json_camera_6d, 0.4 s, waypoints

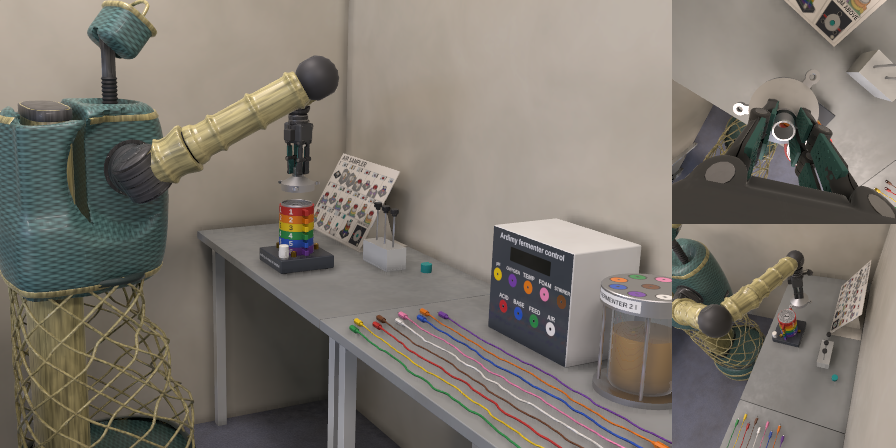R -121 -179 2865, -1 97 24, 71 18 -68, 26. Base. Camera 780, 2 -97 -23
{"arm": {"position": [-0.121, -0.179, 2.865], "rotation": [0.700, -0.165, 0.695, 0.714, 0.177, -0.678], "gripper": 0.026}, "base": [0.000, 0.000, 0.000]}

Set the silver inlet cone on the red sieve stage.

{"arm": {"position": [-0.103, -0.163, 2.788], "rotation": [0.694, -0.156, 0.703, 0.720, 0.172, -0.672], "gripper": 0.016}, "base": [0.000, 0.000, 0.000]}
